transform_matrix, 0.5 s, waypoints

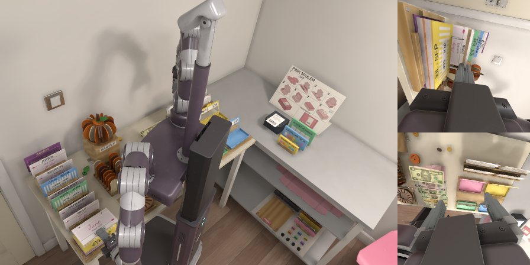R 205 -421 371, 0 0 -100, 1 -100 0, 94. L 132 359 131, 93 -32 -20, 19 -7 98, 3. Base. Camera -369 819 1434, 22 -67 -71, -89 -44 13
right matrix: 1.000 0.008 0.003 0.205 0.008 -1.000 0.005 -0.421 0.003 -0.005 -1.000 0.371; gripper: 0.094
left matrix: 0.325 0.192 0.926 0.132 0.946 -0.066 -0.318 0.359 0.000 0.979 -0.203 0.131; gripper: 0.003
base: 0.000 0.000 0.000

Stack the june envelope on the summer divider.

right matrix: 1.000 0.008 0.003 0.205 0.008 -1.000 0.004 -0.421 0.003 -0.004 -1.000 0.371
left matrix: 0.324 0.193 0.926 0.132 0.946 -0.066 -0.318 0.360 0.000 0.979 -0.204 0.118; gripper: 0.000
